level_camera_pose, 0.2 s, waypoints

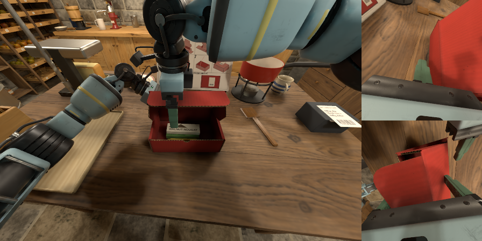R -16 233 273, 1 100 2, 2 -2 100, 110. L -40 331 409, 80 59 -9, -4 -10 -99, 0. Base. Head 0 46. Camera 389, 0 72 69, 100 0 0
R496558318501600502502498600110 L490583352580559491496490401000 B500500500 E500500

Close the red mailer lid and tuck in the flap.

R496553317501600495502505600110 E500501
